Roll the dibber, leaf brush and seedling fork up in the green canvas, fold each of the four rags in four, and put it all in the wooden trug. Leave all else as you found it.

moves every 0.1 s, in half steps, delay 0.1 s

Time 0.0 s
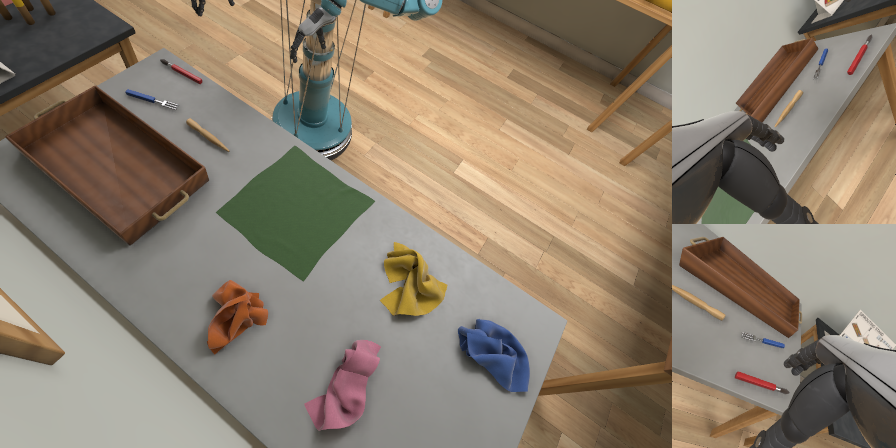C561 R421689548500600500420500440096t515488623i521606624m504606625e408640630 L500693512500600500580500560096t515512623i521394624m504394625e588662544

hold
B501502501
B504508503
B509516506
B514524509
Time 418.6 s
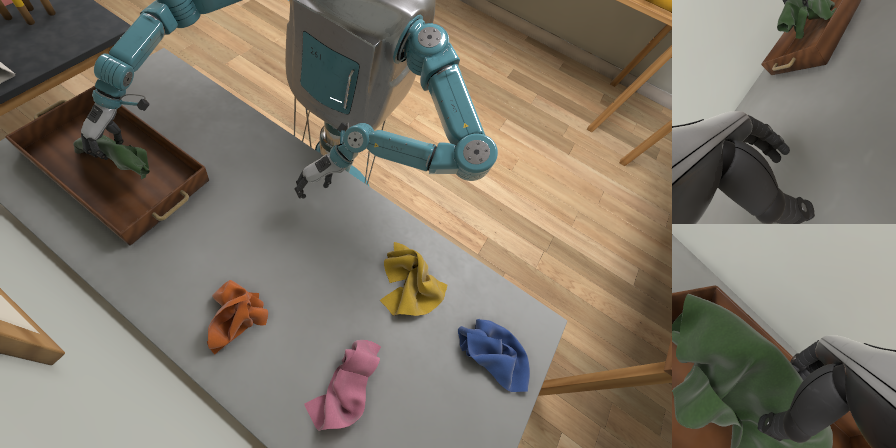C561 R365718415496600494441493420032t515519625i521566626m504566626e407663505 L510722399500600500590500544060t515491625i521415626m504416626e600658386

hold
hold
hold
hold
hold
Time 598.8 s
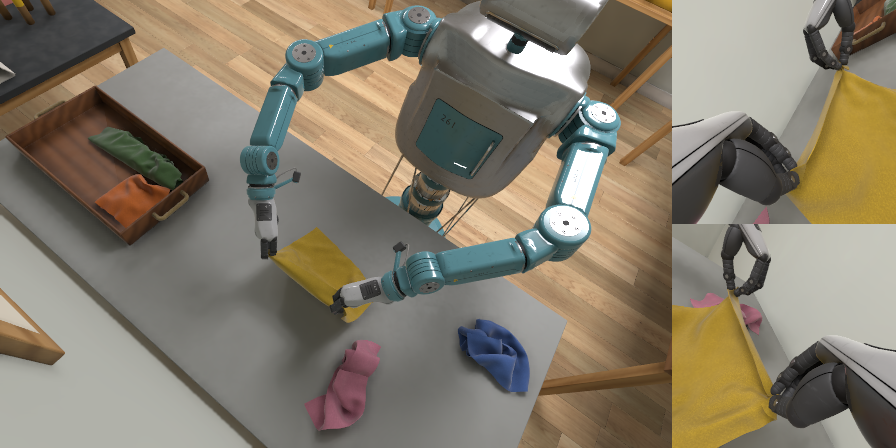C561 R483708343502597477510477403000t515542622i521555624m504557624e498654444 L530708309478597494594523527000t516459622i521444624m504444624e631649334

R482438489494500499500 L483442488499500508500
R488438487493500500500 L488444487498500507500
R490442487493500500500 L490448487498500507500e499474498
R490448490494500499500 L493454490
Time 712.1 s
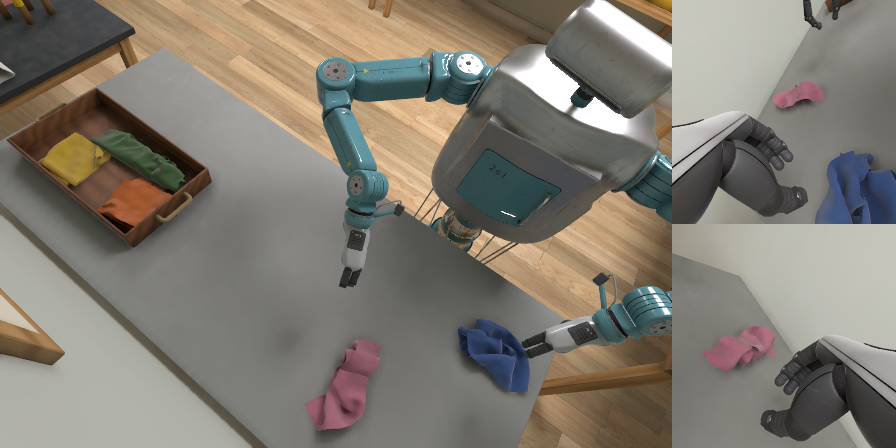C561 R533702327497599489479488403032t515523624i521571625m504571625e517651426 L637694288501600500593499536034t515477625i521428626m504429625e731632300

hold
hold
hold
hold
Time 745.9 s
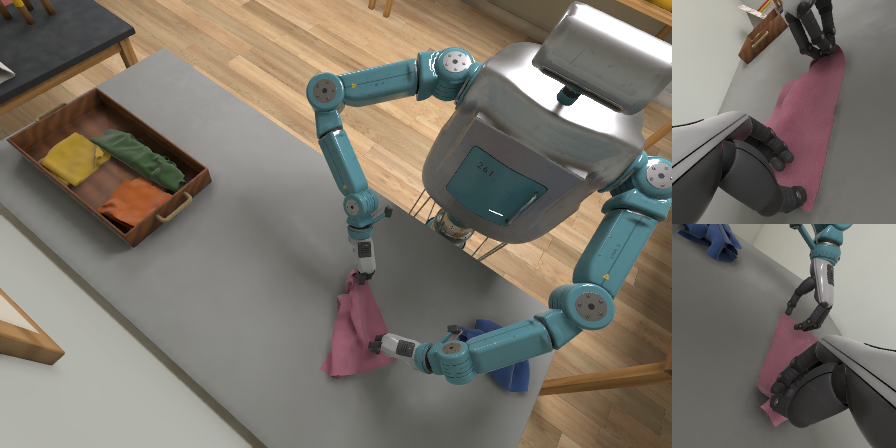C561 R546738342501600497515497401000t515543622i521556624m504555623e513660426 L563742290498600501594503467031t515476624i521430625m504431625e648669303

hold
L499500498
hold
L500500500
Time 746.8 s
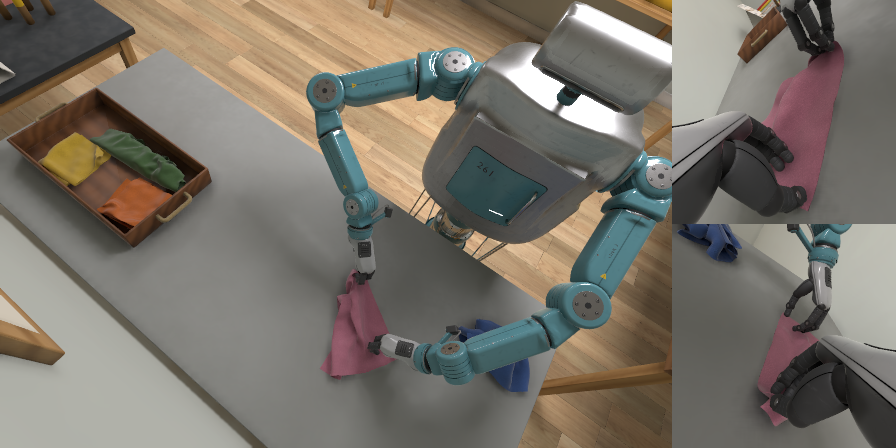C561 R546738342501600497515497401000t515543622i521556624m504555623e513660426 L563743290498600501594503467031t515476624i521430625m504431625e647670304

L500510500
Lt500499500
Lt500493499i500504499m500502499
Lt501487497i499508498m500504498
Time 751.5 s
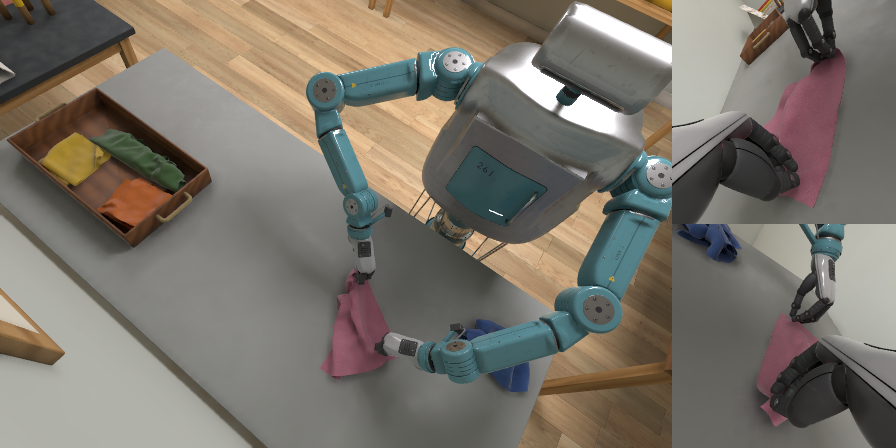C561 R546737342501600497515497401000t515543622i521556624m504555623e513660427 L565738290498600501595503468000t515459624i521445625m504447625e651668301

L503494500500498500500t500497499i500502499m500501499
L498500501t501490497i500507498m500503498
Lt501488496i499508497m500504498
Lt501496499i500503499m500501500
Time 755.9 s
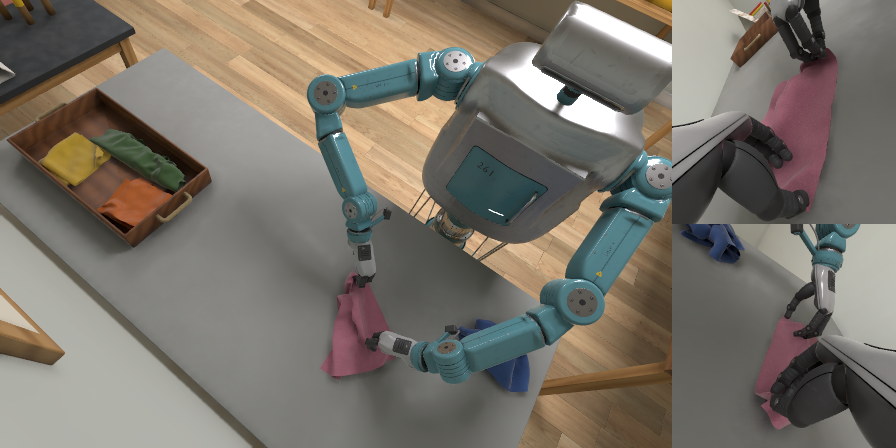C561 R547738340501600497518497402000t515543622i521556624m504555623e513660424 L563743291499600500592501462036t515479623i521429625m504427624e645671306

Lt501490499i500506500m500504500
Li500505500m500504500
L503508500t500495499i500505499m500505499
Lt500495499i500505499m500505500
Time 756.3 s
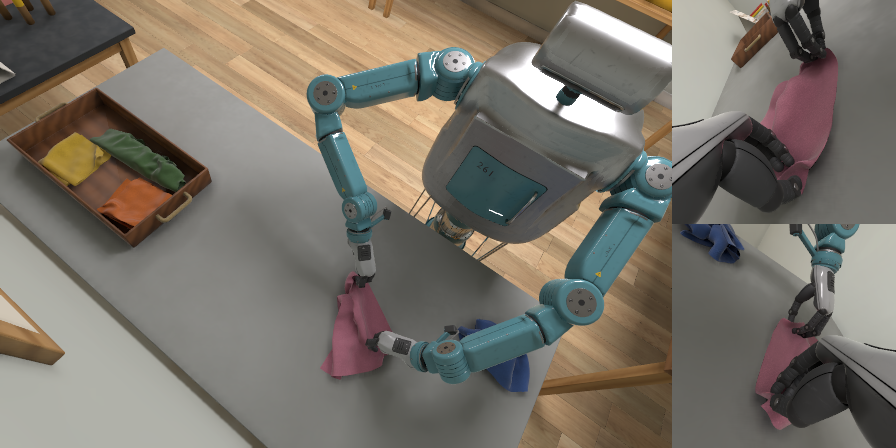C561 R546738340501600497518497402000t515543622i521556624m504555623e513660424 L562744291498600501592502462015t517465622i521437624m504432624e645671306

L503510500
Lt499500501i500501501
Lt499504502i500499501
Lt500499500i500502500m500502500
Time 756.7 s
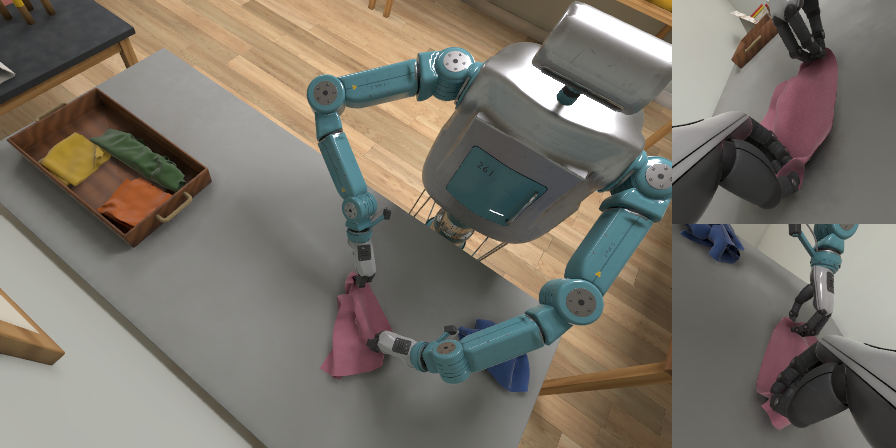C561 R546738340501600497518497402000t515543622i521556624m504555623e513660424 L562744292498600501592503462006t516461621i520442623m504437623e645672306

L503510498t500499500i500501500
Lt500496499i500504499m500503500
Lt500495499m500503500
Li500504499
Lt500495499m500502500
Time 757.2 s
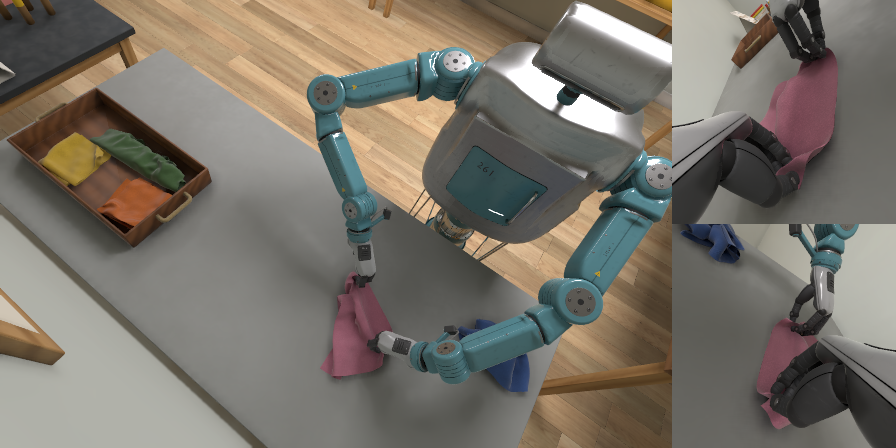C561 R547738340501600497518497402000t515543622i521556624m504555623e513660424 L562744291498600501592502462002t516459621i521444623m504440623e645672306

L504510499i500505499m500502500
hold
Lt500495498m500502500
L504510499t500494498i500506499
Lm501502500
hold
L504510499t500493498i500506498m500502500
Lt500492498
Lm500502499
Lt500492497i499507498m500503499
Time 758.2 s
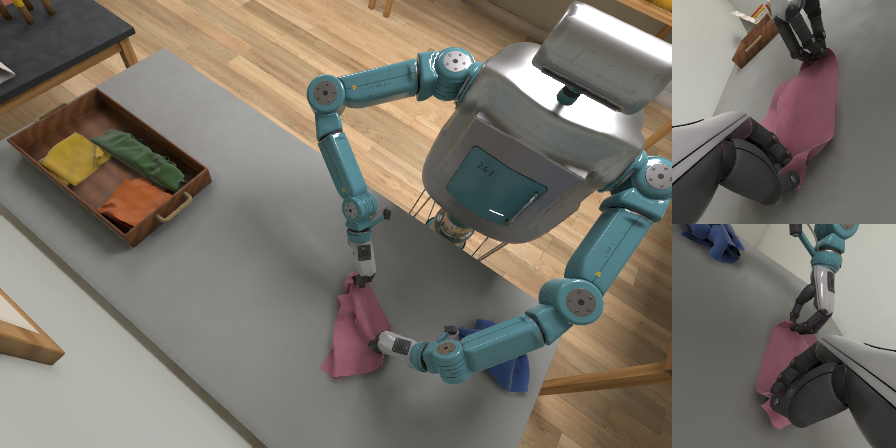C561 R547738340501600497518497402000t515543622i521556624m504555623e513660424 L562744291498600501592503462000t517459622i521445624m504443624e645671306

Lt500492497
hold
Lt500491497
L504510499i500508497
L504504499
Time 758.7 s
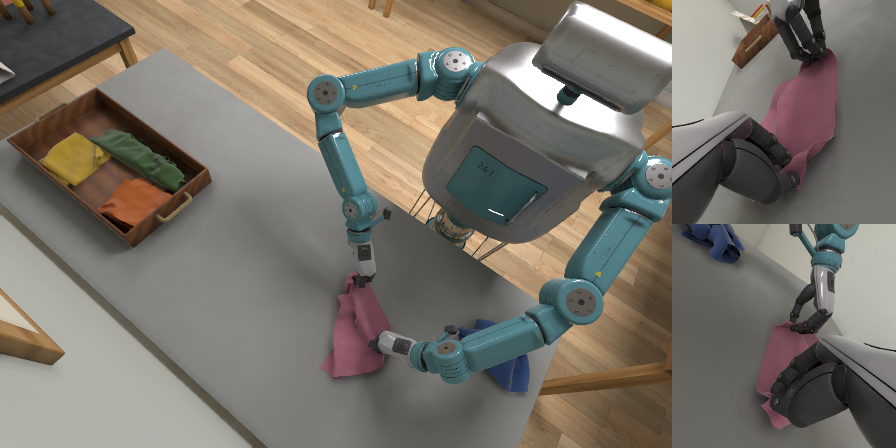C561 R547738340501600497518497402000t515543622i521556624m504555623e513660424 L562744291498600501592503462000t516459622i520445624m504444624e645671306

L504498499
L504488499500500500500m500503499
L504480499
L503480500
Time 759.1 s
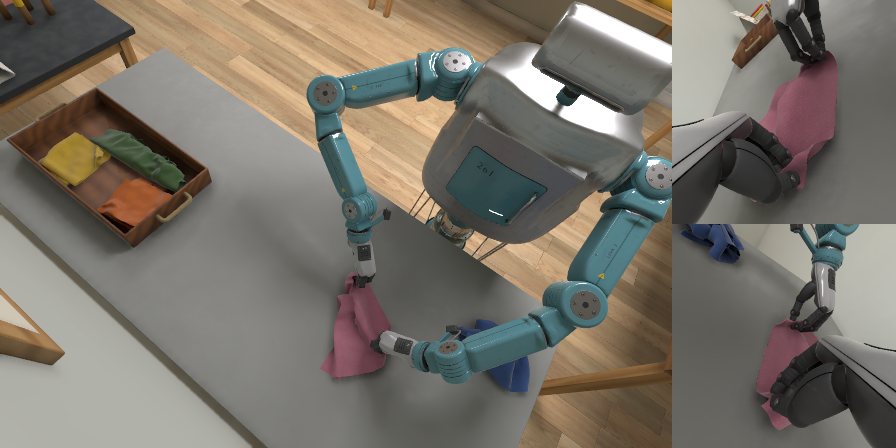C561 R546738340501600497518497402000t515543622i521556624m504555623e513660424 L563742291498600501592502462000t517459622i521445624m504445624e647671305

L501484502501502502500
L500490500
L502496499500500500500
hold
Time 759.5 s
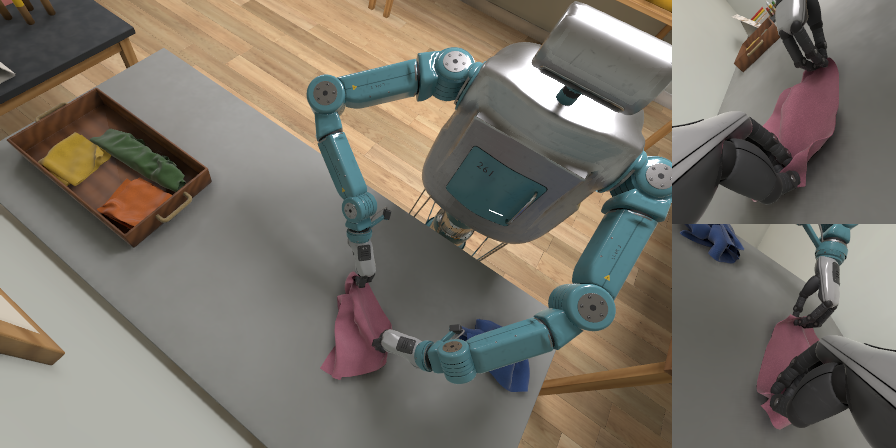C561 R546738340501600497518497402000t515543622i521556624m504555623e513660424 L563739291497600501592503461000t517459622i521445624m504445624e649670303

L500500500
hold
R500498500 L500498500
R498488497 L503484500500496500500
R493474493 L506470501501490502500
R491464491 L511460502501488502500
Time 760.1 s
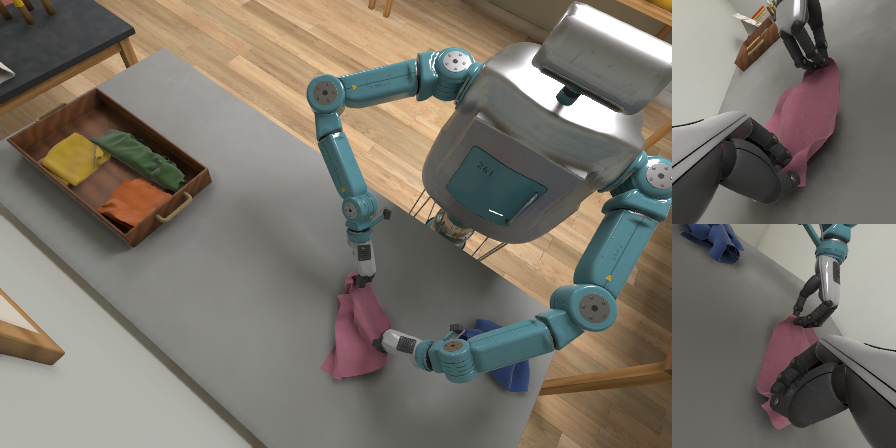C561 R546737340501600497518497402000t515543622i521556624m504555623e513659424 L564738291498600501593503462000t517459622i521445624m504445624e650669302

R491460491 L512456503501486502500
R490456490498498501500 L516452505500482500500e539458469
R490452490498496501500 L520450508500480500500e541450468
R489448488498496501500 L524446510501478502500e543448471
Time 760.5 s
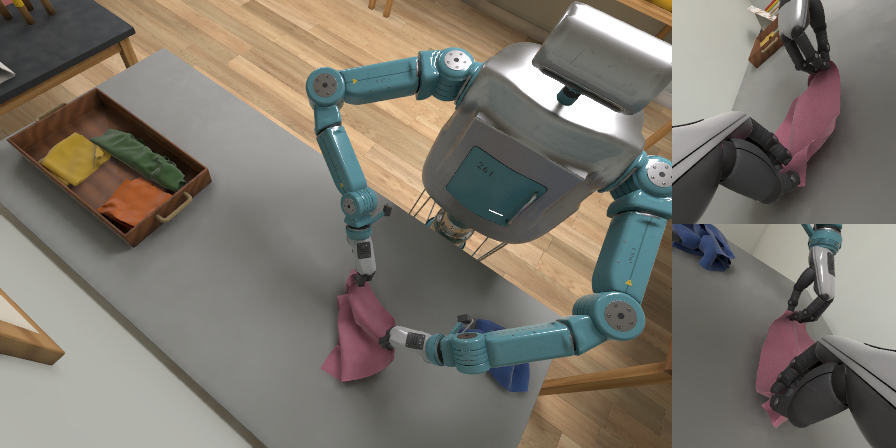C561 R544729338501600496519496402000t515543622i521556624m504555623e512655424 L566729292497600501596504472000t517459622i521445624m504445624e658662296

R489444485500494500500 L527444510501478502500
R489440485499494498500 L529442513501476502500
R491438487499494498500 L531440515501474502500
R493436490497494500500 L529438516501474502500
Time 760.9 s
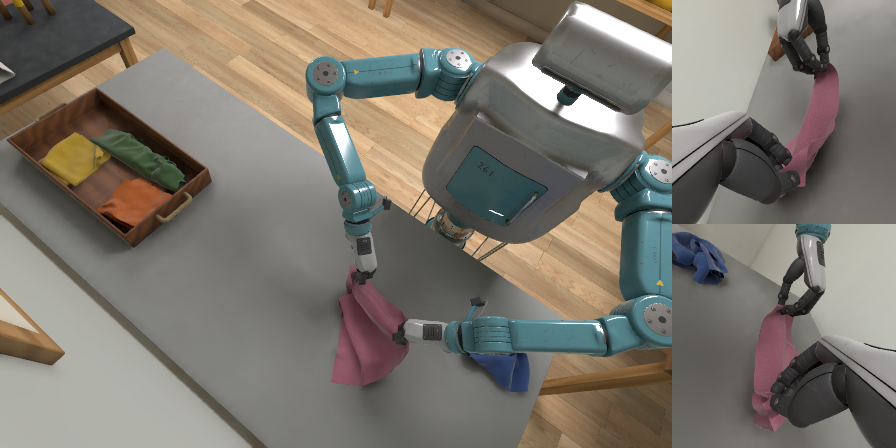C561 R542718335501600495523495403000t515543622i521556624m504555623e511648424 L571717294495600500599505488000t517459622i521445624m504445624e667651290

R496436495498494501500e497464507 L528436519503478500500
R501436502500494500500 L526434523503482500500
R505434504500494500500 L525434524501484502500
R506434505499494498500 L524436527500484500500e525462497
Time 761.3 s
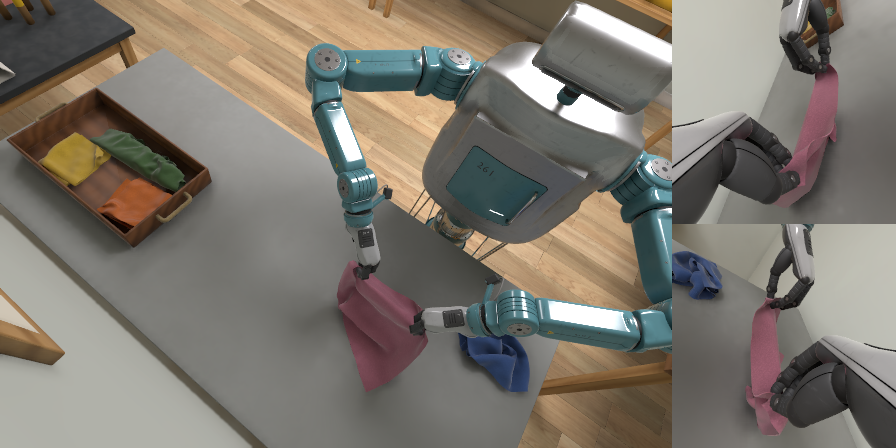C561 R542704334501600494527494404000t515543622i521556624m504555623e510641426 L577704298494600500600506504000t516459622i521445624m504445624e675643288

R506436505499494498500 L524436527500486500500e523460498
R507436507500494500500 L523436525500486500500
R507438507500494500500 L522438524500486500500
R507440507m500498500 L519440523500488500500
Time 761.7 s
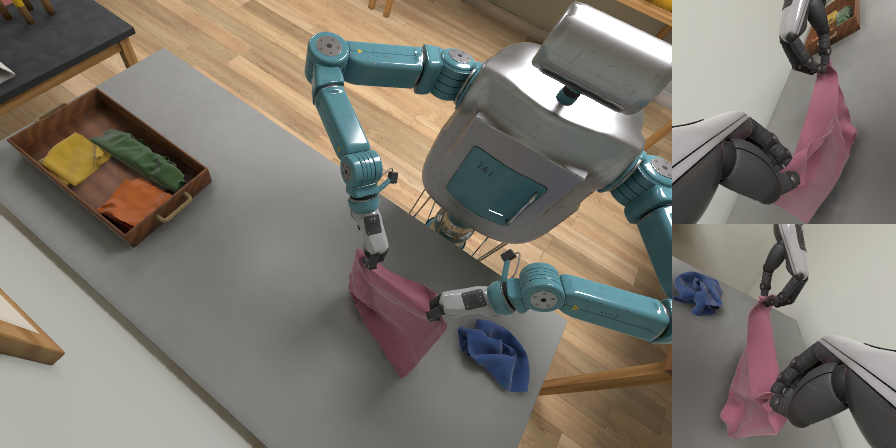C561 R543691335502600494531493405000t515543622i521556624m504555623e510636428 L582691303493600499599507515000t516459622i521445624m504445624e680636288

R507442510499496498500 L515442521501492502500
R508444511e503474510 L513444518
R508446511 L511446515
R508450511 L509450513500500500500
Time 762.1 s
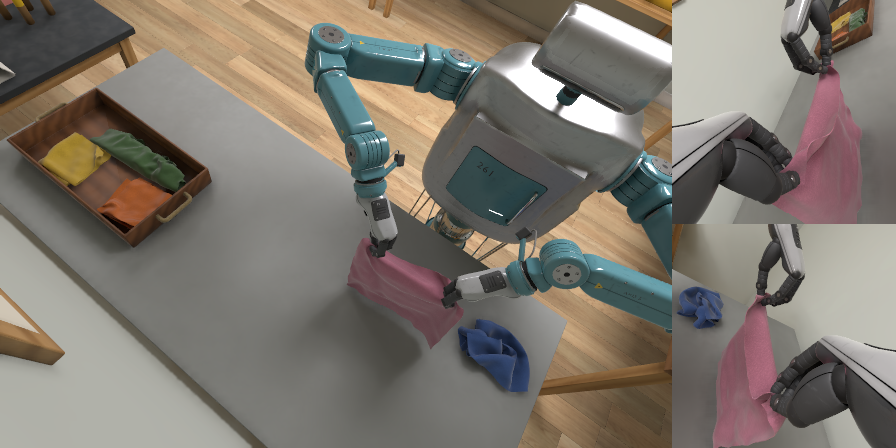C561 R545678337502600493534492406000t515543622i521556624m504555624e510632430 L586678308492600498597508521000t516459622i521445624m504445624e682630288

R508454511497500500500 L508454511
R508458511 L507458510
R508464511 L506462508
R505478506 L504478505500500500500
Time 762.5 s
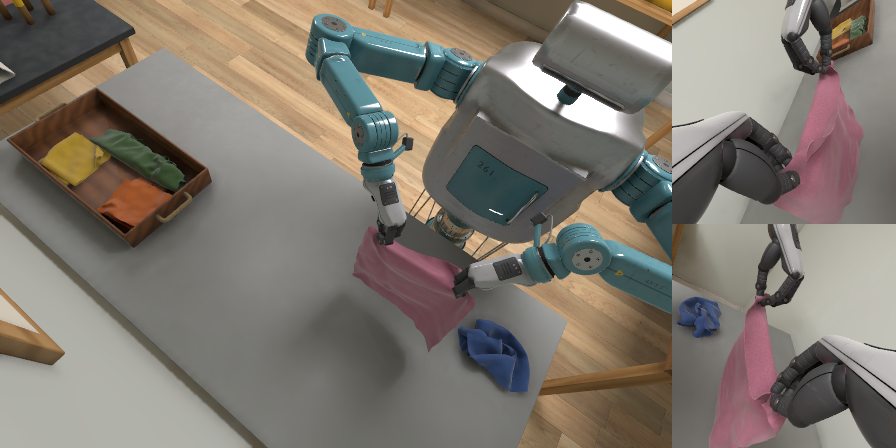C561 R546668339502600491534491406000t515543622i521556624m504555624e511628433 L588668310492600498597508521000t516459622i521445624m504445624e684625289

hold
R500500500
hold
hold
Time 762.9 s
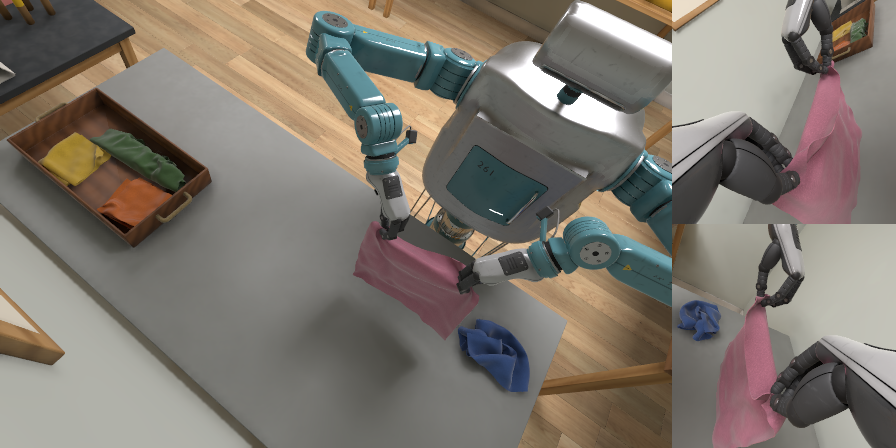C561 R547666340503600492534491406000t515543622i521556624m504555624e511627433 L588666311492600498597508521000t516459622i521445624m504445624e684623289

hold
hold
hold
L501502502
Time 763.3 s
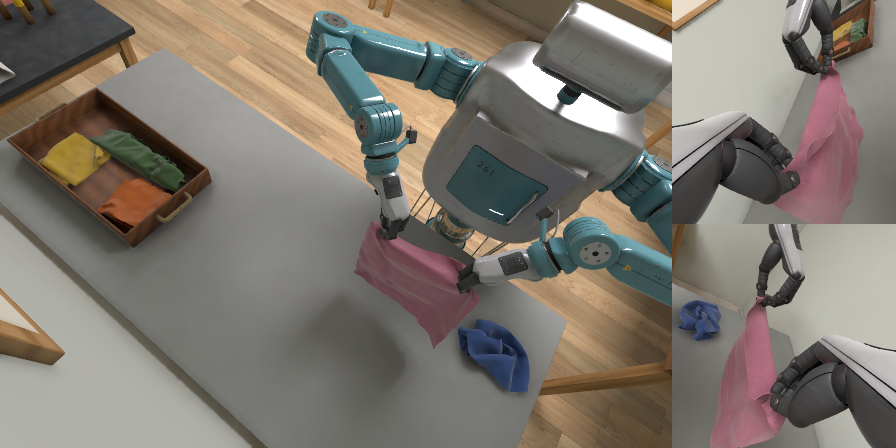C561 R547666340503600492534491406000t515543622i521556624m504555624e511627433 L588666311492600498597508521000t516459622i521445624m504445624e684623289

R505510506 L505514506
R509520513 L509530513e506506498
R512528516503500500500 L510540517
R511530515 L509544516
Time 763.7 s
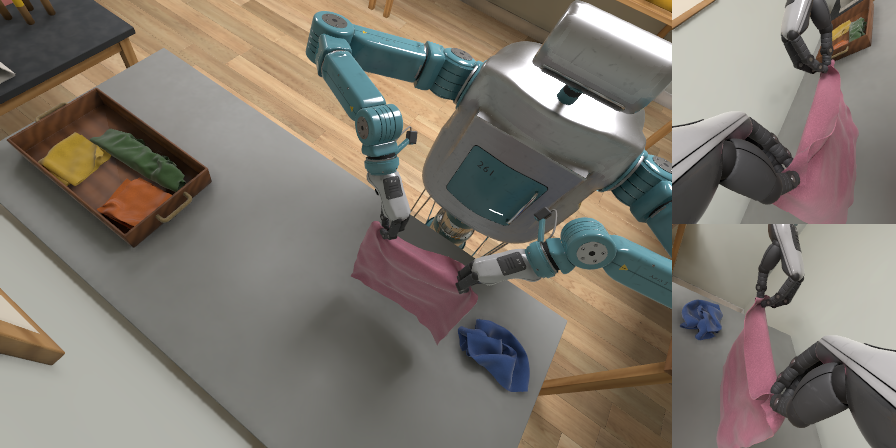C561 R548668342502600492533491406000t515543622i521556624m504555624e511628434 L589669312492600498597508521000t516459622i521445624m504445624e684624289

R507534513503500500500 L508548511500500497500
R507538510503500500500e498504504 L507552510
R505540506503500500500 L505550506500500497500
R500540500503500500500 L501552502500500497500
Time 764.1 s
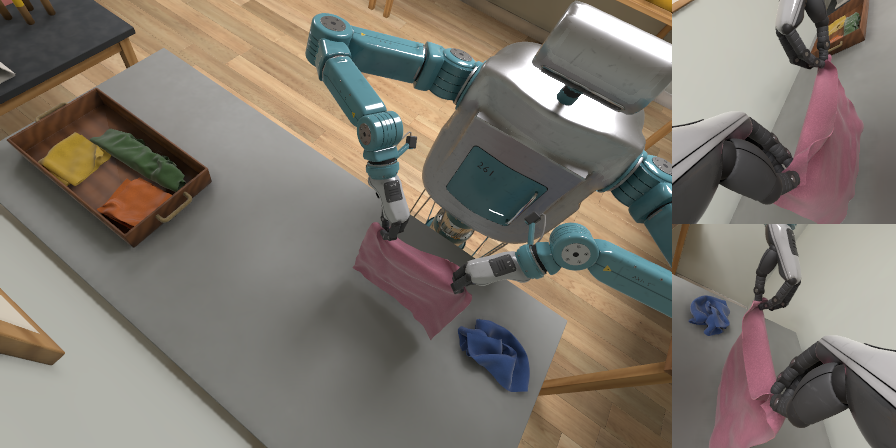C561 R550675344502600494533493406000t515543622i521556624m504555624e511630436 L591678315493600498597507521000t516459622i521445624m504445624e684629288

R493544490 L493552490
R484546477499500498500 L484550477500500503500e492524499
R477540468496500498500 L475538466498500504500
R469530461494500499500 L471526460498500504500
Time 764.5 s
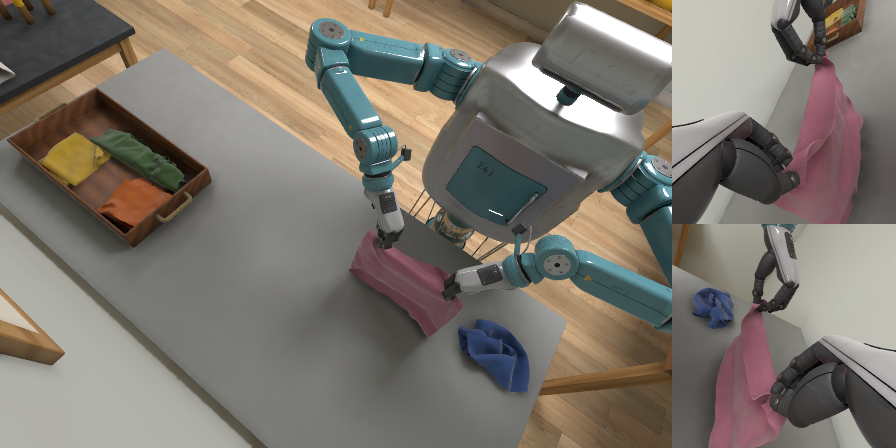C561 R548684342502600495533494406000t515543622i521556624m504555624e510633434 L589689313493600499597507521000t516459622i521445624m504445624e682634288

R468522459494500499500 L469516458499500506500
R468518456494500499500 L471512457499500506500
R469516458494500499500 L470508455499500506500
R469512458 L468506456499500506500
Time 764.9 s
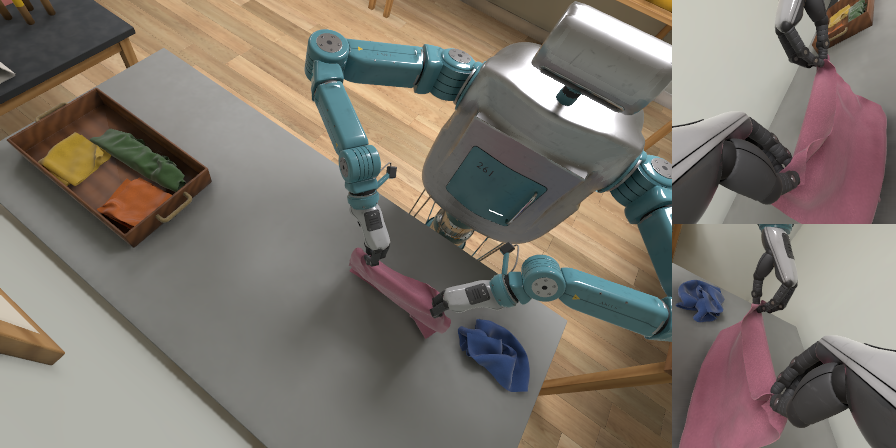C561 R542689334504600491534491406000t515543622i521556624m504555624e510636428 L583693304490600498597510521000t516459622i521444624m504445624e680638288

R469508461496502498500e503502470 L471504460
R472506461 L473504463498498504500
R473504466496500501500 L474502464498498504500
R478504469496500501500 L478500469498500504500
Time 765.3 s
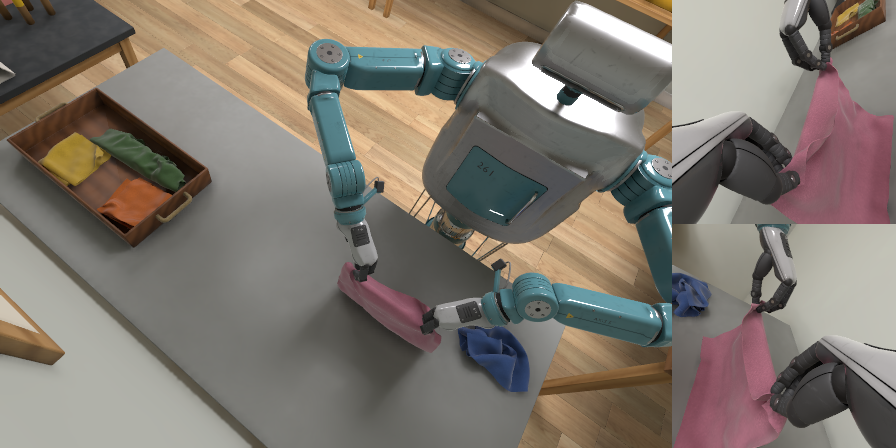C561 R536691325505599489533488406000t515543622i521556624m504555624e511637422 L577694296488599497597513522000t516459622i521445624m504445624e677639288

R486500481 L486498481
R495500494
hold
hold
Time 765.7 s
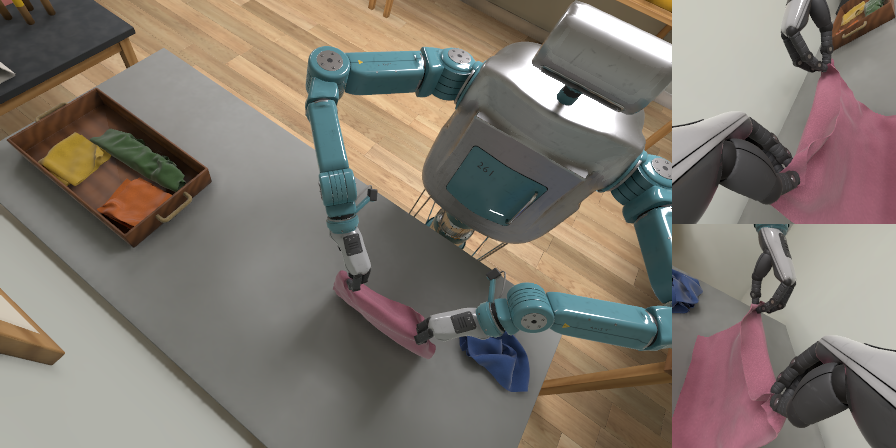C561 R533692321505599487533486407000t515543622i521556624m504555624e511639419 L574694291486599496597514521000t516459622i521445624m504445624e675639288

hold
hold
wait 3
R495506494497500500500 L496508491501500502500
R489514485 L490516483500502503500
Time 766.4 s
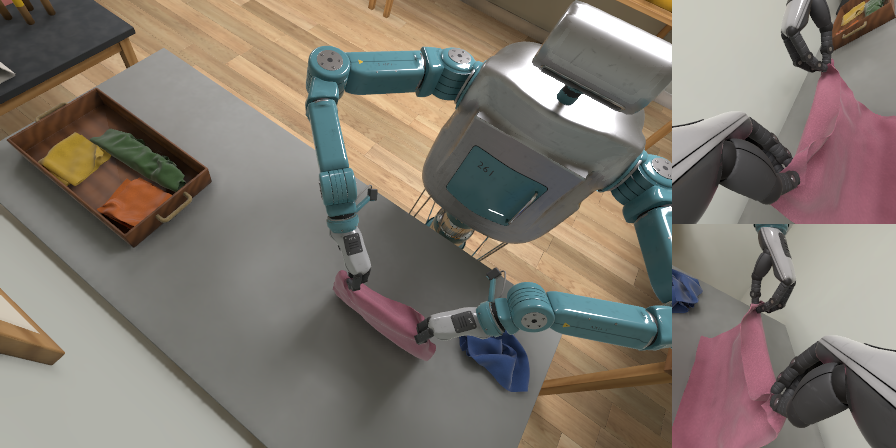C561 R533692321505599487533486407000t515543622i521556624m504555624e511639419 L574694291486599496597515521000t516459622i521445624m504445624e675639288

R488520479496502498500 L486522478501502504500
R485522476494504499500 L484524475499502506500e488510501
R485526476494504499500 L484528472499502506500
R483528473493502497500 L483528470499504506500
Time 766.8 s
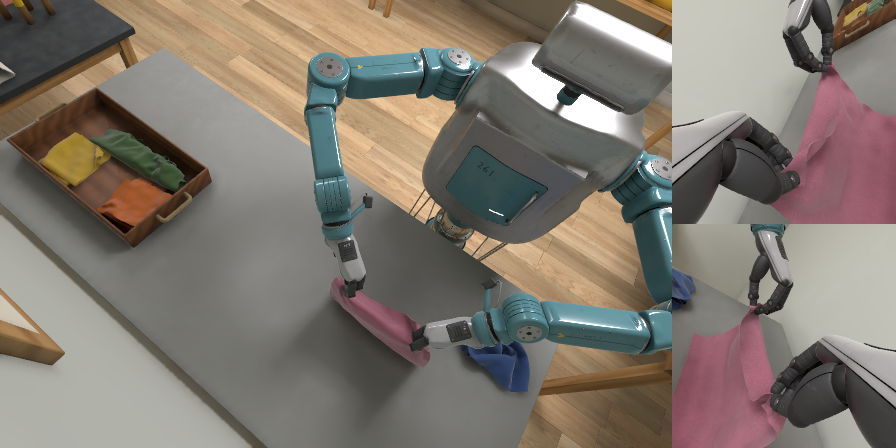C561 R531695317505599484531483407000t515543622i521556624m504555624e512642417 L571699287483599497596517520000t516459622i521445624m504445624e674642288

R482532471493502497500 L482532469499504506500
R480534470492504499500 L480534465497504507500
R478536466492504499500 L477538462499502508500
R475538462492502499500 L475540459499500508500
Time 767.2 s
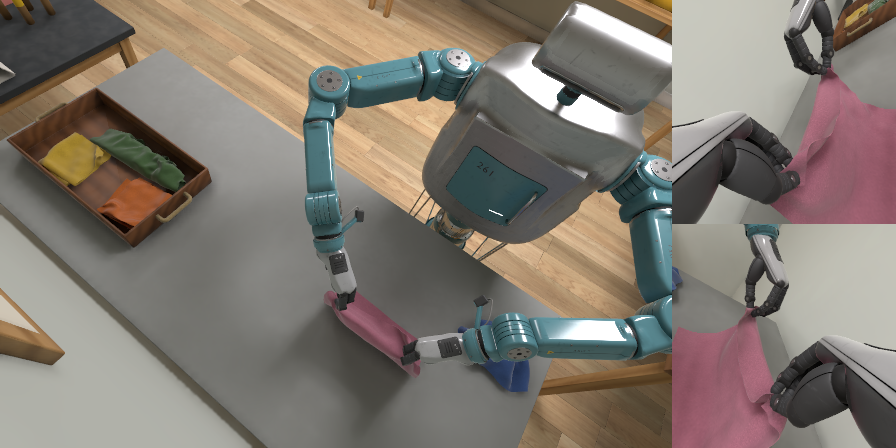C561 R527701311507598480529479407000t515543622i521556624m504555624e513647413 L567705281479598496596521517000t516459622i521445624m504445624e671646289

R472542458493500497500 L474544457497500507500
R472542458494500499500 L474544457497500507500t500490497
R477542465494500499500 L480540462497500507500
R485538476494500499500 L487536472499500506500
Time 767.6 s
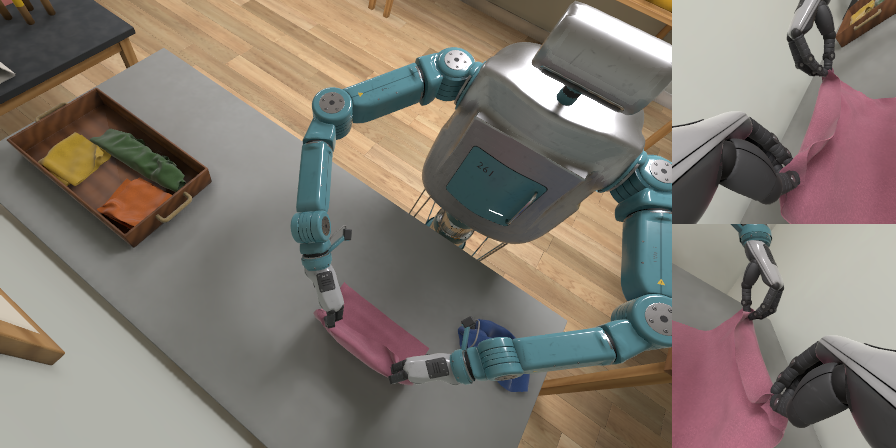C561 R522710302508596475528474408000t515543622i521556624m504555624e517656405 L562714272474597496595526517000t516459623i521444624m504445624e665653291

R502532499498500501500t502508497e506514495 L501528494500500500500i499509497
R518526519504500502500e492494513 L515522517501500494500m501503499
R529522536508502504500 L523516532500500493500i499510497e513476491
R535522541510500503500i499493497 L528516539501500492500t501490496m500504499
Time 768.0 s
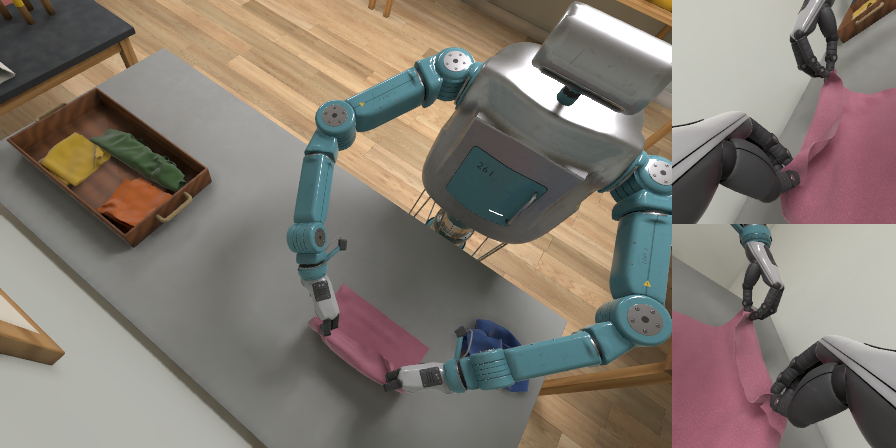C561 R521717301508596474529473408000t515543622i521556624m504555624e519660403 L562720270474596496595526517000t516458623i521444625m504445624e663657292

R533522538510500503500 L527516534502500489500
R526522533510500503500 L523520532502500489500t501489495i500510496
R523522528508500501500 L520518528501498492500
R520522525508500501500 L519518526501500492500
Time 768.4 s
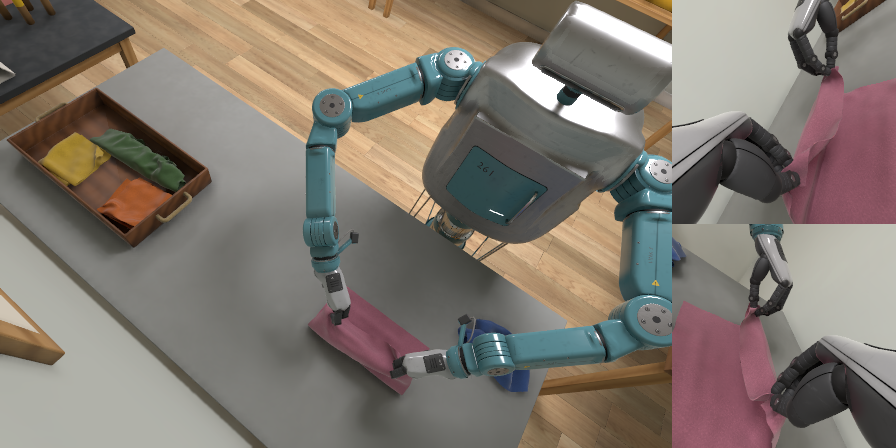C561 R528721309505598481529480406000t515543622i520556624m504555624e516656408 L567724278481598497597520517000t516459623i521445625m504446625e666654291

R519522523508500501500 L515516521501500492500t500488496
R516518518507500503500 L515514517503500493500
R510512510 L508508511
hold
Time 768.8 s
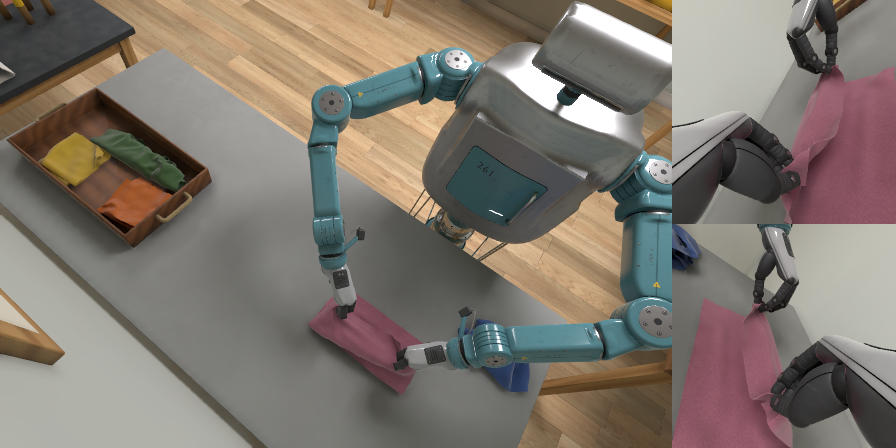C561 R532726314504599486529485405000t515543622i520556624m504555624e515655409 L571727282486599498597515517000t516459623i521445625m504446625e668656291

Lm501504498
hold
hold
R505504504504498499500 L506504505499500496500
R511508509508498501500 L512510513501498492500
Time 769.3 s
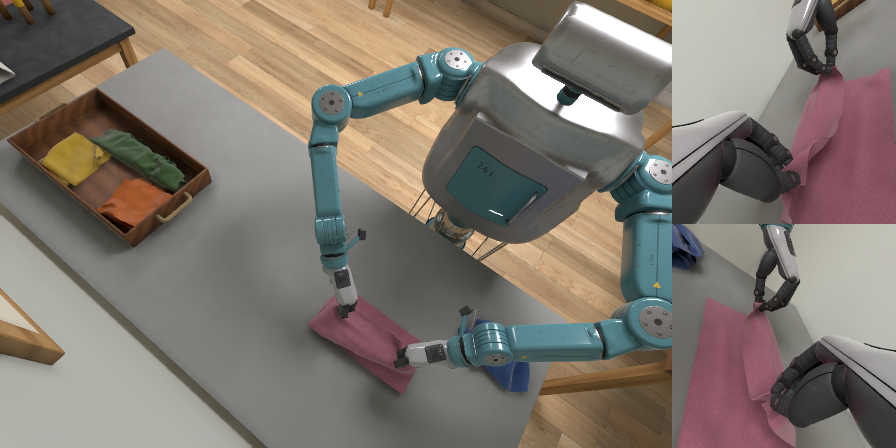C561 R532726315504599487529486405000t515543622i520556624m504555624e515655409 L571727283486599498597514518000t516459623i521445625m504446625e668656291

R518514514510496503500 L517514520502496489500
R520518518512496503500 L519516523502496486500
R521522519515496504500e503486483 L518518524502498486500
R520520518515496504500e503488483 L516520525502498486500e488496501
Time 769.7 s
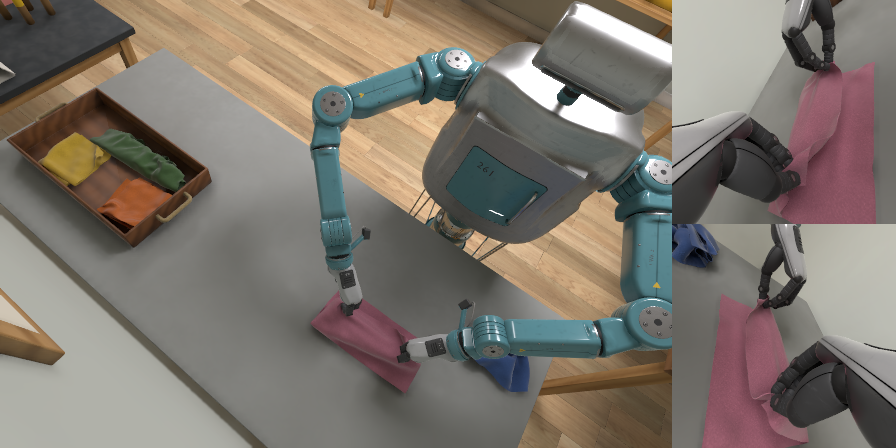C561 R536730318502600495532494405000t515544622i520556624m504555624e516654408 L575730287495600499598505520000t516459623i521445625m504446625e668656291

R518522519515498504500 L516522523503498483500
R517522520514500505500 L514520522504500485500
R514520519512500506500 L511518519503500488500
R511518515510500503500 L509516513502500489500
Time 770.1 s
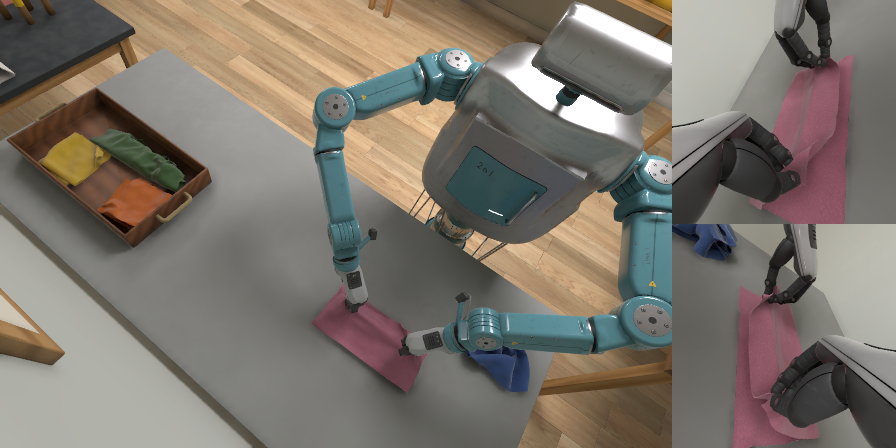C561 R539734323499600505533505406000t515544622i520556624m504555624e516653405 L578735292505600501598495520000t516459623i521445625m505446625e666656291

R507512510506500501500 L506510508
R502504503503500500500
hold
hold
